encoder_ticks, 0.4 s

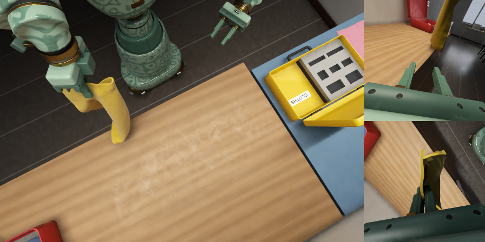R joints 135 45 -111 96 136 -111 21, 529 -281 390, 23 -15 -96, -84 46 -27, 5. L joints 32 63 -46 106 150 -40 104, 469 182 168, 34 -91 -25, -94 -35 0, 39. Torso joints 323. Base. Camera 797 -168 874, -17 10 -98, 51 86 -1
3581,2554,782,3136,3600,787,2289,5,2410,2763,1525,3253,3753,1595,3228,39,323,0,0,2048

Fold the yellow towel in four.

3575,2520,766,3141,3595,809,2367,3,2410,2763,1525,3253,3753,1595,3228,39,323,0,0,2048
